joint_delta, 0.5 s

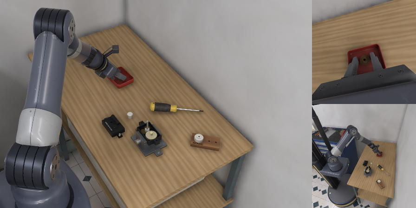R joints -45 58 75 -63 31 -84, 570 370 26, 65 1 -76, 1 -100 0, 38. Torso joints 455. Base. Camera -57 -607 997, 46 54 -70, 78 -62 4

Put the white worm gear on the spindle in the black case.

R537411568533531486513 B500500500
